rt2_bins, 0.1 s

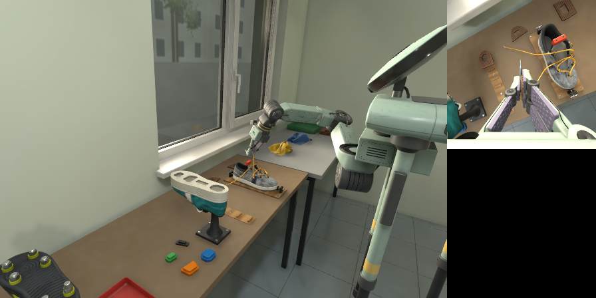R 685 -48 1011, 43 -5 -90, -41 -90 -14, 1. Base. Camera 157 1003 1439, 51 -79 -33, -83 -55 3

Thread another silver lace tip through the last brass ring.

0 129 116 120 140 133 101 255 128 128 128
